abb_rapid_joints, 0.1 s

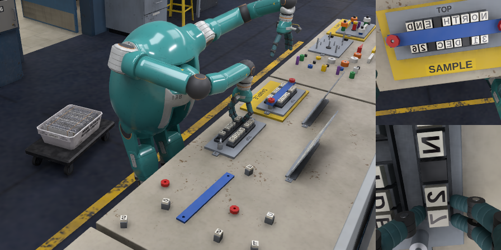R joints 98 7 -75 85 84 -88 -93, 334 162 39, -2 0 -100, -98 -18 1, 25, tips 0 -22 146, 12 20 147, -12 21 147. L joints -25 93 62 106 -76 114 -73, 276 517 248, 1 0 -100, 3 -100 0, 126, tips 0 75 145, 12 -74 147, -12 -74 147. Torso joints 471. Base. Camera 1284 -1199 954, -58 63 -51, 72 70 4
T_ROB_R: MoveAbsJ [98.0,6.6,-75.2,84.7,84.2,-87.9,-93.0], vmax, fine, tool0;
T_ROB_R: g_MoveTo 25.1;
T_ROB_R: Set_thumb [0.0,-21.7,145.7];
T_ROB_R: Set_index [11.5,20.4,147.5];
T_ROB_R: Set_middle [-11.5,20.8,146.9];
T_ROB_L: MoveAbsJ [-24.8,93.3,62.1,106.4,-76.1,113.7,-72.6], vmax, fine, tool0;
T_ROB_L: g_MoveTo 126.1;
T_ROB_L: Set_thumb [0.0,75.1,145.4];
T_ROB_L: Set_index [11.5,-74.1,146.5];
T_ROB_L: Set_middle [-11.5,-74.1,146.5];
Set_torso [470.6];
Set_base [0.0,0.0,0.0];

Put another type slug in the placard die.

T_ROB_R: MoveAbsJ [98.0,6.7,-75.2,84.7,84.2,-87.9,-93.0], vmax, fine, tool0;
T_ROB_R: g_MoveTo 34.0;
T_ROB_R: Set_thumb [0.0,-26.7,145.7];
T_ROB_R: Set_index [11.5,26.4,147.5];
T_ROB_R: Set_middle [-11.5,24.8,146.9];
T_ROB_L: MoveAbsJ [-24.7,93.3,62.1,106.4,-76.1,113.7,-72.6], vmax, fine, tool0;
Set_base [0.1,-0.1,0.0];
